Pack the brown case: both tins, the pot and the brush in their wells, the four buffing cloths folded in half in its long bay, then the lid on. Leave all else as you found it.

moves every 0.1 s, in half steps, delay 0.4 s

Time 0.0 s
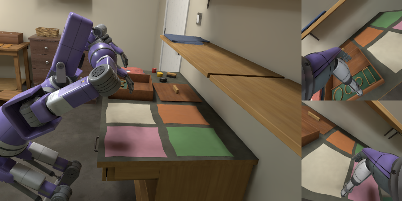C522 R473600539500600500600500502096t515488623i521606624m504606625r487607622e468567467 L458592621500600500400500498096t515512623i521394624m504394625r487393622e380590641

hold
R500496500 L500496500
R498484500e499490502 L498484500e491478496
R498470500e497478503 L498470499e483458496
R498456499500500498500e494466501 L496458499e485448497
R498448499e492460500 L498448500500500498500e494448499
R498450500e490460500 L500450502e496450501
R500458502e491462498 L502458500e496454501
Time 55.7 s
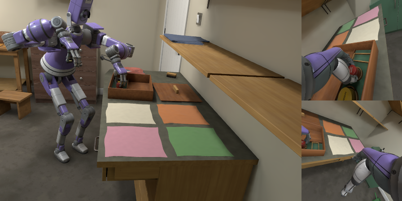C522 R402586591500600500577500436096t515488623i521606624m504606625r487607622e313567604 L463627634500600500428500570031t515477624i523431625m507430626r490457556e467588724

L500500500
hold
hold
hold
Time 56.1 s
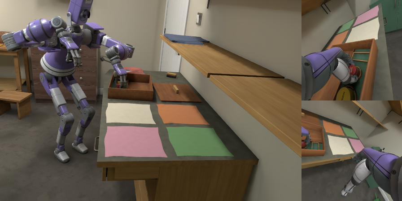C522 R401586591500600500577500436096t515488623i521606624m504606625r487607622e313567604 L463629634500600500428500570031t515477624i523431625m507430625r490457556e467589724

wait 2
Lt500493499i500503500m500504499
Lt500499500i500501500m500501500
Lt500501500i500499500m500499500
Lt500501500i500498500m500498500
Lt500502500i500497500m500498500
Lt500503500i500497500m500497500
Lt500506500i500494500m500495500r500501504
Lt500504500r500502506
Lr500503507
Lr500501505
Lr500500504
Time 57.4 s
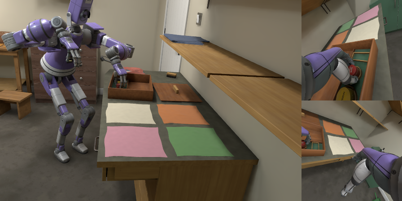C522 R402586591500600500577500436096t515488623i521606624m504606625r487607622e313567604 L463629634500600500428500570037t515480625i524428626m507427626r490457556e467589724

hold
Lr500500502
hold
hold
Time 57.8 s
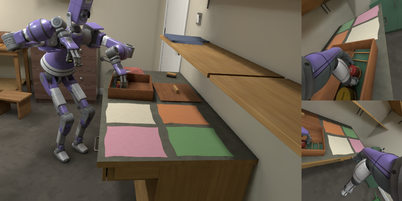C522 R402586591500600500577500436096t515488623i521606624m504606625r487607622e313567604 L463629634500600500428500570046t515484625i524423626m507423626r490460563e467589724

hold
L500486502
L500470502i500499500m500499500
L500448500
L501438506500498502500t500501500i500498500m500499500
L510446533500492502500
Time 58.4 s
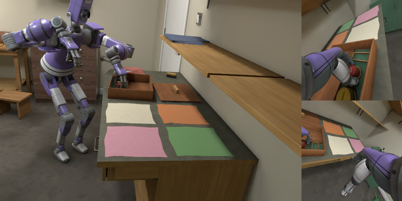C522 R402586591500600500577500436096t515488623i521606624m504606625r487607622e313567604 L463629634500600500428500570046t515484625i524423626m507423626r490460566e467589724

L521460563498484500500
L525476582496478499500e524490566
L527486590498476499500t500501500m500499500e521492573
L527494590498476500500e515498574
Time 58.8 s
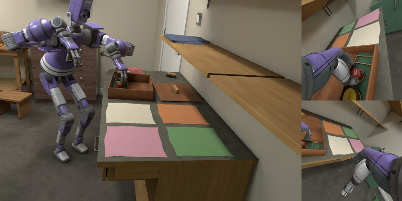C522 R402586591500600500577500436096t515488623i521606624m504606625r487607622e313567604 L463619634500600500428500569047t515484625i524422626m507422626r490460566e467584723

L529498590498476500500e511502575
L533498591498474500500e508502578
L536500592498472500500e504500577
L537500588498470499500e501496576
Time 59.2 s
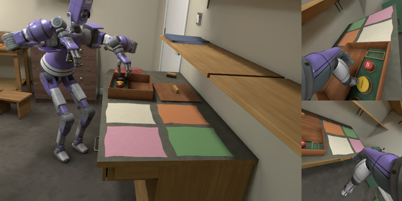C522 R402586591500600500577500436096t515488623i521606624m504606625r487607622e313567604 L468612650501600497419502558048t515485625i524421626m507422626r490460566e472582736

L541502587498470499500t500501500i500499500m500499500
L544500584498470499500
L546502584498470499500
L548502583500468498500
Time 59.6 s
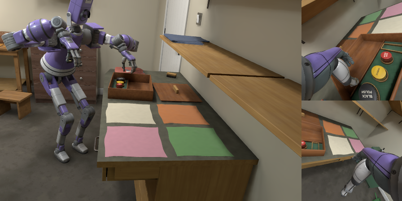C522 R402586591500600500577500436096t515488623i521606624m504606625r487607622e313567604 L475612670501600495409503541049t515486625i524421626m507421626r490460566e474582753

L550504583500468498500
L551504578498468499500e482488562
L555504578498468499500e480486556
L555504576500468498500e481488550
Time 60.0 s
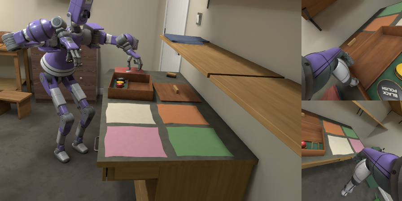C522 R402586591500600500577500436096t515488623i521606624m504606625r487607622e313567604 L484612688504600493402505520051t515486625i524420626m507420626r490460566e472582769

L559504577499466496500t500501500i500499500m500499500
L558506573497466497500
L560506570497466497500
L561506566499466496500
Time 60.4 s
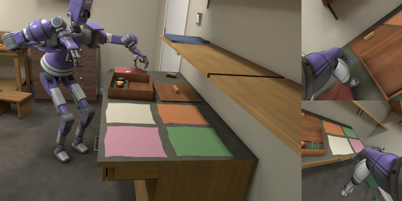C522 R402585591500600500577500436096t515488623i521606624m504606625r487607622e313567604 L494613703506600492400506499051t515486625i524420626m507420626r490460566e468580782

L561506560499466496500
L562506555499466496500
L564506553499466496500t500501500i500499500
L562508545499466496500
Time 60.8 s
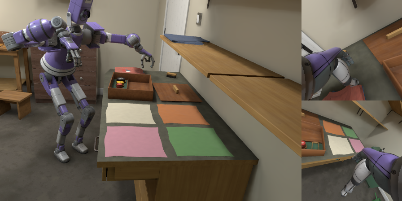C522 R402586591500600500577500436096t515488623i521606624m504606625r487607622e313567604 L509614721510599493405508471052t515487625i524420626m507419626r490460566e464579791

L563510541499466496500e511502479
L562512537501466496500e514504472
L563516534501466496500m500499500e517508465
L565520532501466496500
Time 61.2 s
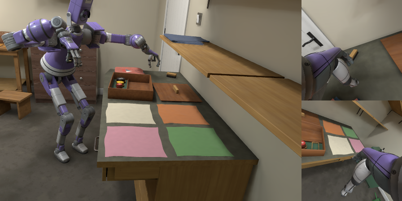C522 R402586591500600500577500436096t515488623i521606624m504606625r487607622e313567604 L522615733514599495415509448053t515487625i524419626m507419626r490460566e464579792

L566522530501466494500
L568524525501466494500
L569526521501466494500t500501500i500499500
L561524517501472496500
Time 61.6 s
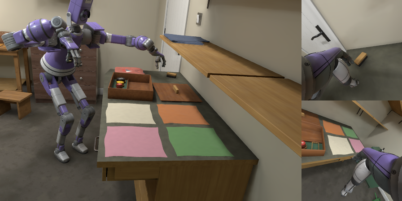C522 R401586591500600500577500436096t515488623i521606624m504606625r487607622e313567604 L536618742517599499431511428054t515488625i524419626m507419626r490460566e467580786

L548518511501478496500
L532512507501484496500
L521508501500490498500
L510504500
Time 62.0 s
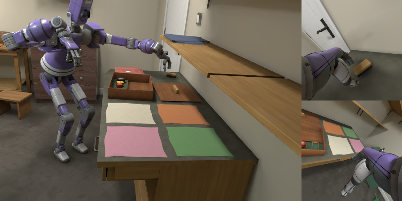C522 R402585591500600500577500436096t515488623i521606624m504606625r487607622e313567604 L549622747519598503449513415054t515488625i524419626m507418626r490460566e471583773

hold
L500500500501500498500
hold
L500500500500500500500
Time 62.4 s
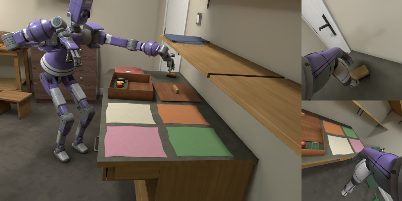C522 R402586591500600500577500436096t515488623i521606624m504606625r487607622e313567604 L558626750520598506464513408055t515489625i524418626m507418626r490460566e473583761

L500500500
L502504500
L502508500t500499500m499501500
L500514500i500501500
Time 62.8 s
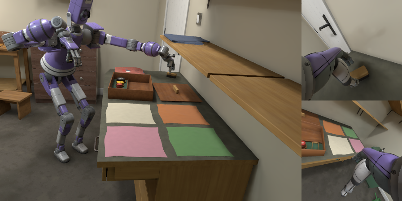C522 R402586591500600500577500436096t515488623i521606624m504606625r487607622e313567604 L559626750521598507465514408055t515489625i524418626m507418626r490460566e473584760

L500518500t500498500i500502500
L502520500t500496499m500503499
L502522500t500498500i500502500m500501500
L502522500t500497500i500502500m500503500
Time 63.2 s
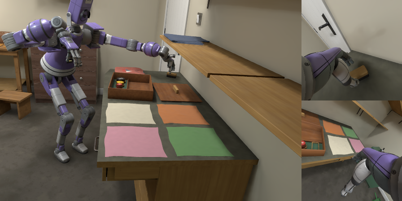C522 R402586591500600500577500436096t515488623i521606624m504606625r487607622e313567604 L559628750521598507465514408055t515488625i524418626m506419626r490460566e473584760

L502518500t500500501i500501500m501500500
L502512501t500501500
L502508500t500501500m500499500
hold
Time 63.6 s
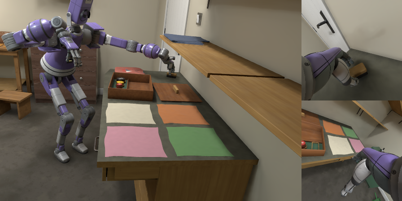C522 R402586591500600500577500436096t515488623i521606624m504606625r487607622e313567604 L559632750521598507464514408050t515485624i524420626m506421625r490460566e473586759

L500500500
Lt500497500i500503500m500503500
Lt500492500i500509500m500509500
Lt500488500i500512500m500512500
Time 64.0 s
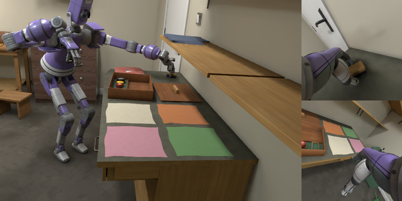C522 R402586591500600500577500436096t515488623i521606624m504606625r487607622e313567604 L559635750521598507464514408050t515486625i524421626m507421625r490460566e473587758

Lt500488500i500513500m500512500
Lt500491500i500506500m500506500
Lt500498499i500502499m500501499
Lt501492497i499504498m500503498r500500499
Lt501487496i499507498m500505497r500500497
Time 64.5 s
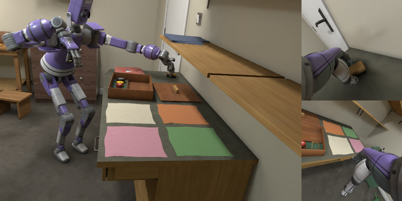C522 R402586591500600500577500436096t515488623i521606624m504606625r487607622e313567604 L559634750521598507464514408035t515479625i524428626m506428626r490460566e473587758

Lt501486497m500506498
Lt501486497r500500497
Li499507498r500500497
hold
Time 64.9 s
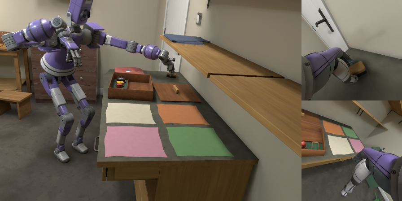C522 R402586591500600500577500436096t515488623i521606624m504606625r487607622e313567604 L559634750521598507465514408031t515478625i524431626m506431625r490460566e473587758

Lr500500497
hold
Lr500499497
L500498500
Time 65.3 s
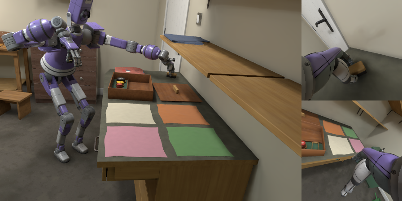C522 R402586591500600500577500436096t515488623i521606624m504606625r487607622e313567604 L559634750521598507464514408030t515476624i524432626m507432625r490460562e473587758

L498486500
L496470501500502500500r500499498
L492452500500506500500
L485440499500510500500e501474541
L470442493500518500500e491478566
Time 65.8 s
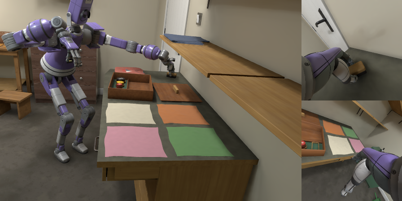C522 R402586591500600500577500436096t515488623i521606624m504606625r487607622e313567604 L559634750521598507464514408029t515476624i524432625m507432625r490459558e473587758

L452456489500528500500e484488582
L445470484500534502500e480490581
L443478483500534502500
L444484480499534502500
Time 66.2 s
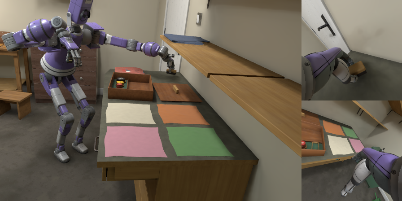C522 R402586591500600500577500436096t515488623i521606624m504606625r487607622e313567604 L558625750521598506461514409029t515476624i524432625m507432625r490458556e473583764

L444486478499534502500
L445488476500534502500
L447490475500534500500
L445492474498536500500
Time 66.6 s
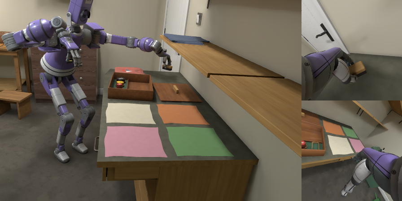C522 R401586591500600500577500436096t515488623i521606624m504606625r487607622e313567604 L547617746522597502441515420029t515476624i524432625m507432625r490458556e469581780

L447494473499534502500t503486497r500499500
L450496473499534502500
L450496471500534500500
L452496468500534500500
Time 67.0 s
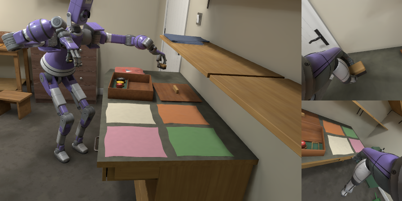C522 R402586591500600500577500436096t515488623i521606624m504606625r487607622e313567604 L536615742522598497425515435029t515476624i524432625m507432625r490458556e464579791

L453498464499534502500
L454498459499534502500
L452498454500534500500
L454498451500534500500
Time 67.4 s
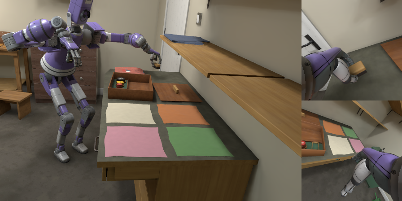C522 R402586591500600500577500436096t515488623i521606624m504606625r487607622e313567604 L525614736520598491411514457029t516477624i524432625m507432625r490457556e460577799

L454498445500534500500
L455498441499532502500
L456498436499534502500t500486497e512502483
L455498432500534500500e516504480
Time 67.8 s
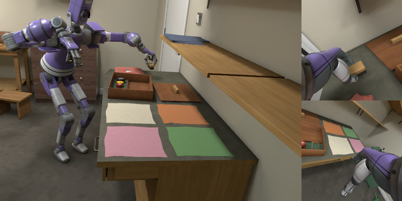C522 R402586591500600500577500436096t515488623i521606624m504606625r487607622e313567604 L514613728517598486403514480029t516477624i524432625m507432625r490457556e458575802

L457498432500534500500e518508473
L459500429500534500500e521510466
L460498425498534500500
L460500423498534500500
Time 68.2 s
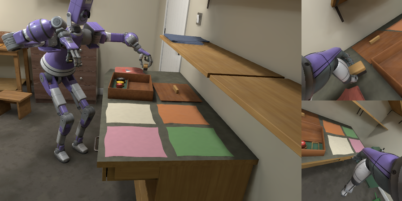C522 R402585591500600500577500436096t515488623i521606624m504606625r487607622e313567604 L503613714512598482401513509029t516477624i524432625m507432625r490457556e459576799

L462500425500534500500
L461500423500534500500
L464498424500534500500
L465498422498534500500e520506444
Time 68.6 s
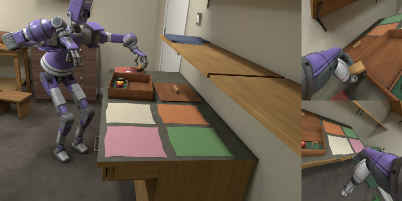C522 R402586591500600500577500436096t515488623i521606624m504606625r487607622e313567604 L495612700508598480406514530029t515477624i524432625m507432625r490457556e464578792

L467498421498534500500
L470500423500534500500
L470500423500534500500
L473500420498534500500
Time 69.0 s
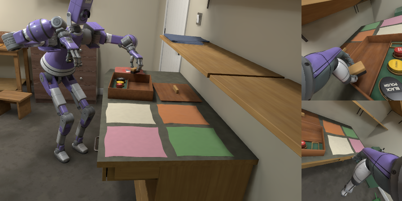C522 R402586591500600500577500436096t515488623i521606624m504606625r487607622e313567604 L485612682501598479418513556029t515477624i524432625m507432625r490457556e469582781

L475500418498532500500
L474500414498532500500e507498422
L473500410500534500500
L475500411500534500500
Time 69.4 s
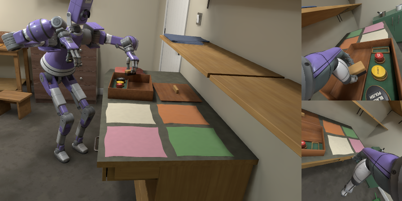C522 R402586591500600500577500436096t515488623i521606624m504606625r487607622e313567604 L478612664496598479435513575029t515477624i524432625m507432625r490457556e472584767

L477500409498534500500
L480502412498532500500
L479504410498534499500t502486497m499506498
L479512421498532499500
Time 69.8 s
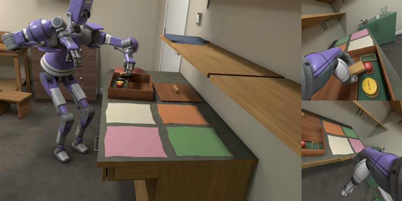C522 R402586591500600500577500436096t515488623i521606624m504606625r487607622e313567604 L472612646490598481456513589029t515477624i524432625m507432625r490457556e473584751

L482522430498528499500
L490540457500518500500
L498552482500508500500
L501546496e496518499
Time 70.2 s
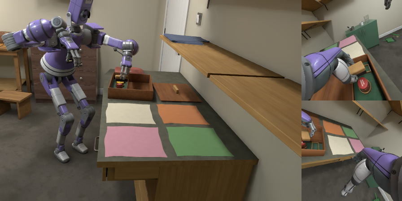C522 R402586591500600500577500436096t515488623i521606624m504606625r487607622e313567604 L467613627485598484479513597029t515477624i524432625m506432625r490457556e470585732

L500530500
L500514500500500498500
hold
hold
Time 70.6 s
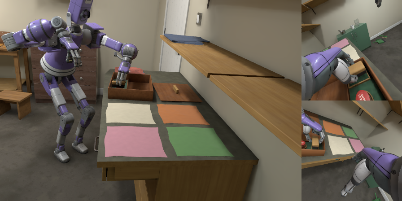C522 R402586591500600500577500436096t515488623i521606624m504606625r487607622e313567604 L464621617483597486494513599029t515477624i524432625m506432625r490457556e466588721

L500500502
hold
L500502500
hold
